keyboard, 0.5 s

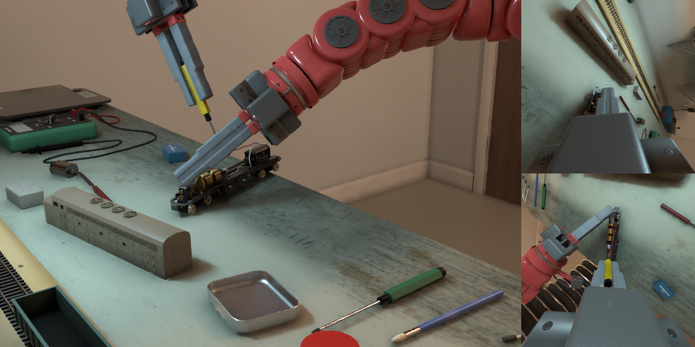R -84 168 815, 36 89 -28, -75 46 47, 10. L -91 240 710, -78 57 -27, -61 -78 11, 0. Camera 1140, -1 32 95, 100 3 0

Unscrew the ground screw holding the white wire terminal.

R> d3 r2 s7 k4 q17 j6 x9
